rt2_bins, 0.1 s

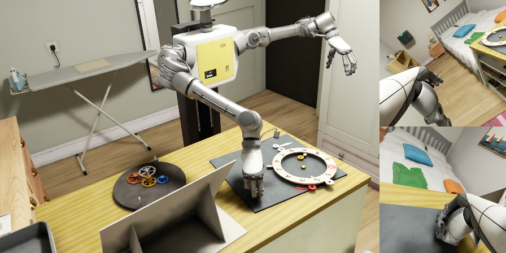R 798 -298 32, 0 0 -100, 77 -64 0, 12, tips 16 35 134, 26 65 135, 7 62 135, -11 44 65. L 520 417 211, 0 0 -100, -100 0 0, 104, tips 9 10 133, 25 -112 135, 7 -113 135, -11 -113 131. Base. Camera 1458 -836 762, -79 38 -48, 48 87 -11

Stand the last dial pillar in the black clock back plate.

0 124 125 141 128 128 126 255 128 129 128 128 128 128 128 128 128 128 128 128 128 128 128 128 128 128 0 128 128 128 128 128 128 128 128 128 128 128 128 128 128 128
